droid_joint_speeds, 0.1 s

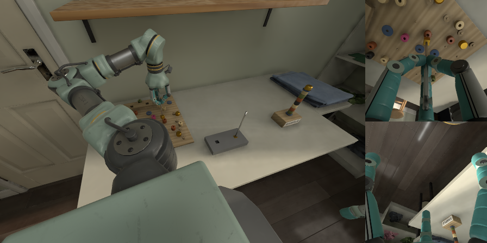R joints 116 18 -102 100 -96 99 137, 451 -34 227, 0 0 -100, 0 100 0, 142, tips 0 -82 147, 71 41 147, -71 41 147. L joints 98 120 -82 118 -136 133 -76, 155 591 156, 0 1 -100, 91 -42 -1, 0, tips 0 8 146, 6 -3 146, -8 -4 146. Torso joints 254. Base. Head 67 46. Camera 54 77 550, 27 64 -72, 92 -38 0

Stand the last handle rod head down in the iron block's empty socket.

[0.00, 0.00, 0.00, 0.00, 0.00, 0.00, 0.00, 0.00, 0.000, 0.000, 0.000, 0.000, 0.000, 0.000, 0.000, 0.000, 0.000, 0.30, -0.31, -0.22, 0.32, -0.01, 0.14, 1.30, 0.96, 0.000, 0.000, 0.000, 0.000, 0.000, 0.000, 0.000, 0.000, 0.000, 0.000, 0.000, 0.000, 0.00, 0.00, 0.00]
